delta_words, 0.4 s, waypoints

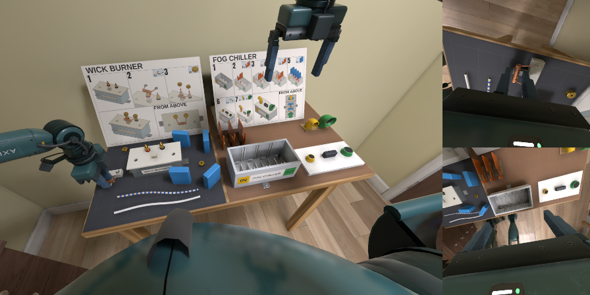R 166 179 395, 0 100 -1, 98 0 21, 110. L -381 498 303, 0 100 -1, -22 1 98, 24. Base. Camera 524, 0 74 67, 100 0 0

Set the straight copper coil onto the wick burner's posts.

R right 0 L down 1 tipaway 1 close 24
